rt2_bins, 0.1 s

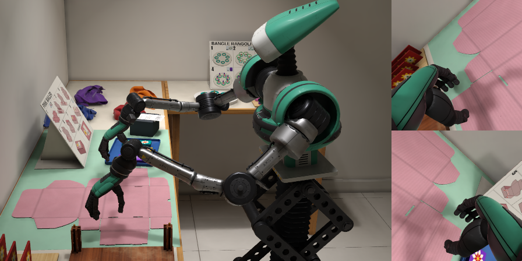R 584 -260 882, -15 2 -99, 98 -8 -15, 56, tips 15 13 124, 21 83 125, 4 85 125, -12 83 122, -27 85 109. L 621 159 882, -16 1 -99, -98 10 16, 56, tips 15 -14 124, 21 -84 125, 4 -85 125, -12 -83 122, -27 -84 111. Base. Camera 627 1631 1688, -17 -92 -35, -99 17 3

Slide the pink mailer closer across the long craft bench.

0 127 128 122 128 128 128 120 128 129 128 128 128 128 128 128 128 128 128 128 128 128 128 127 128 122 128 128 128 121 128 127 128 128 128 128 128 128 128 128 128 128 128 128 128 128 128 128
